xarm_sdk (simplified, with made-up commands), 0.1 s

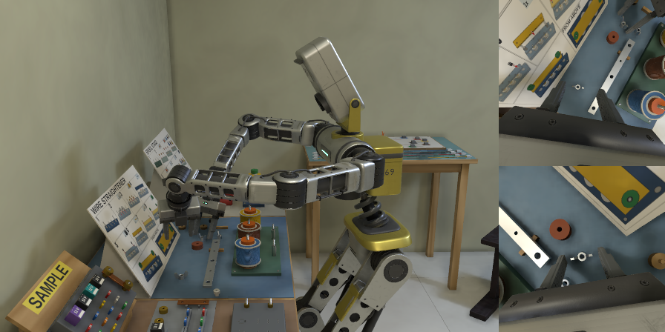R 523 -83 22, 30 31 -91, 72 -69 0, 59. L 597 187 148, 6 -42 -91, -99 -15 0, 59. Base. Camera 555 1540 733, -12 -95 -28, -99 13 -2
right.set_servo_cartesian([523.2, -83.5, 21.7, 179.9, -25.2, 46.1])
right.set_gripper_position(455)
left.set_servo_cartesian([596.8, 187.0, 147.9, 179.9, -24.9, -81.3])
left.set_gripper_position(453)
base.move(0.0, 0.0, 0.0)

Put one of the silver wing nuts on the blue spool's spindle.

right.set_servo_cartesian([523.4, -83.6, 21.7, 179.9, -25.2, 46.1])
right.set_gripper_position(246)
base.move(-0.2, 0.1, 0.0)
